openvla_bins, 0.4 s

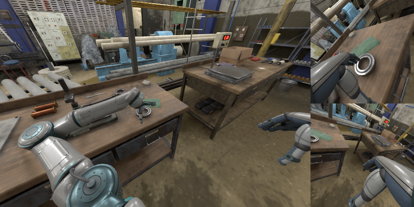R 334 106 295, -21 74 64, 33 -56 76, 93, tips 15 -10 122, 21 103 119, 4 105 123, -13 105 119, -28 101 98. L -83 66 656, 0 80 59, 6 59 -80, 93, tips 15 22 117, 21 -115 112, 4 -117 116, -13 -117 113, -28 -112 91. Camera 500, 0 -81 -59

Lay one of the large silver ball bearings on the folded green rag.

128 128 128 128 128 128 255 128 128 128 128 128 128 128 128 128 128 128 128 128 128 128 128 119 139 127 84 95 255 128 128 128 128 128 128 128 128 128 128 128 128 128 128 128
